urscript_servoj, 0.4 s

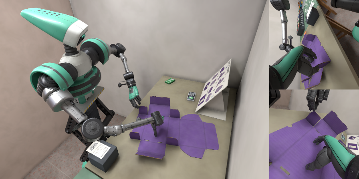R joints 52 20 -69 67 90 -65 -72, 459 7 17, 2 1 -100, -24 97 1, 85, tips 15 -4 124, 24 97 125, 6 97 126, -10 40 66, -22 39 60. L joints 12 76 -50 138 40 -32 -28, 314 137 88, 48 4 -87, -8 100 0, 25, tips 15 -28 123, 23 -68 125, 6 -68 125, -10 -40 65, -21 -39 59. Torso joints 383. Base. Camera 621 -675 792, -31 78 -55, 95 31 -10
servoj([0.9135, 0.3458, -1.2008, 1.1636, 1.5725, -1.1269, -1.2611]) # right
rq_move(28) # right
set_thumb([0.015, -0.004, 0.124]) # right
set_index([0.024, 0.097, 0.125]) # right
set_middle([0.006, 0.097, 0.126]) # right
set_ring([-0.010, 0.040, 0.066]) # right
set_little([-0.022, 0.039, 0.060]) # right
servoj([0.2090, 1.3199, -0.8796, 2.4097, 0.7014, -0.5551, -0.4918]) # left
rq_move(189) # left
set_thumb([0.015, -0.028, 0.123]) # left
set_index([0.023, -0.068, 0.125]) # left
set_middle([0.006, -0.068, 0.125]) # left
set_ring([-0.010, -0.040, 0.065]) # left
set_little([-0.021, -0.039, 0.059]) # left
set_torso([0.383])
set_base([0.000, 0.000, 0.0000])

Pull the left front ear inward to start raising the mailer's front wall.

servoj([0.9165, 0.3327, -1.2206, 1.1406, 1.5507, -1.1309, -1.2515]) # right
rq_move(35) # right
set_thumb([0.015, -0.003, 0.124]) # right
set_index([0.024, 0.096, 0.125]) # right
set_middle([0.007, 0.093, 0.128]) # right
set_little([-0.021, 0.039, 0.060]) # right
servoj([0.2288, 1.2733, -0.9160, 2.3082, 0.7551, -0.5111, -0.5897]) # left
rq_move(211) # left
set_thumb([0.016, -0.037, 0.121]) # left
set_index([0.023, -0.063, 0.124]) # left
set_middle([0.006, -0.062, 0.123]) # left
set_ring([-0.010, -0.040, 0.064]) # left
set_little([-0.021, -0.039, 0.058]) # left
